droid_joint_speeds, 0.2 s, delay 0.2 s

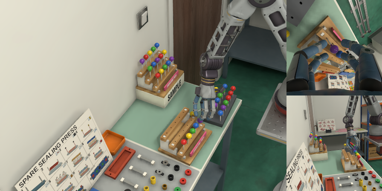R joints -21 25 135 -117 -29 2, 593 243 121, -8 43 -90, -76 56 33, 31, tips 18 -23 147, 18 24 147, -18 24 146, -18 -23 146. Torso joints 463. Base. Camera 158 1352 1350, 41 -61 -68, -86 -51 -7

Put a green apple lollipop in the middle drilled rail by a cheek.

[-0.16, -0.20, 0.10, 0.56, 0.58, 0.65, 0.76, 0.000, 0.000, 0.000, 0.000, 0.000, 0.000, 0.000, 0.000, 0.000, 0.000, 0.000, 0.000, 0.000, 0.000, 0.000, 0.00]
